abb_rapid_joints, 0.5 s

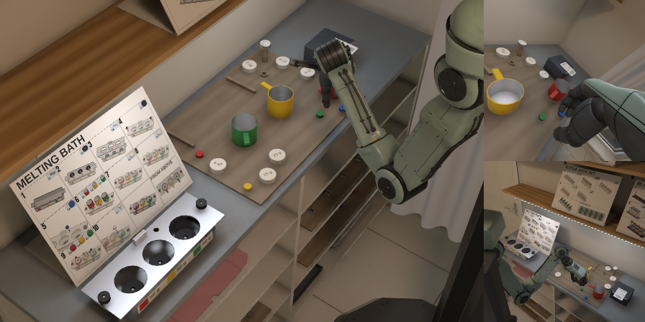R joints 51 9 122 -32 -107 43, 298 -420 116, 1 1 -100, -35 -94 -2, 34, tips 19 30 149, 31 82 150, 8 83 150, -14 48 80. Torso joints 704. Base. Camera 479 1080 1422, 3 -69 -72, -100 -4 0
MoveAbsJ [51.4,9.2,121.8,-31.8,-107.4,42.9], vmax, fine, tool0;
g_MoveTo 33.7;
Set_thumb [19.4,29.8,149.1];
Set_index [31.0,82.4,150.0];
Set_middle [8.2,82.8,149.9];
Set_ring [-13.5,48.3,79.7];
Set_torso [704.2];
Set_base [0.0,0.0,0.0];

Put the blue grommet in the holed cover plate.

MoveAbsJ [59.5,12.1,113.7,-32.4,-102.9,46.1], vmax, fine, tool0;
g_MoveTo 33.8;
Set_thumb [19.3,29.8,149.1];
Set_index [31.0,82.3,150.0];
Set_middle [8.2,83.0,149.3];
Set_ring [-13.5,48.0,80.2];
